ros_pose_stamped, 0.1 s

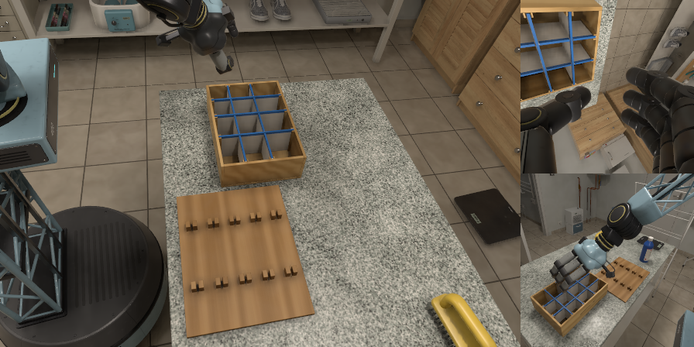R 576 48 1110, 45 47 -76, -3 86 51, 40, tips 0 -33 176, 30 31 178, 0 31 178, -30 31 178. Camera 385 -697 1610, 25 57 -79, 95 -30 8
pose: {position: {x: 0.5758, y: 0.0480, z: 1.1096}, orientation: {x: 0.047, y: 0.936, z: 0.263, w: 0.230}}
gripper: {position: 0.0401}
thumb: {thumb_x: 0.0000, thumb_y: -0.0328, thumb_z: 0.1760}
index: {index_x: 0.0303, index_y: 0.0308, index_z: 0.1782}
middle: {middle_x: 0.0000, middle_y: 0.0306, middle_z: 0.1779}
ring: {ring_x: -0.0303, ring_y: 0.0309, ring_z: 0.1778}

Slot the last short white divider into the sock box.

finished: true
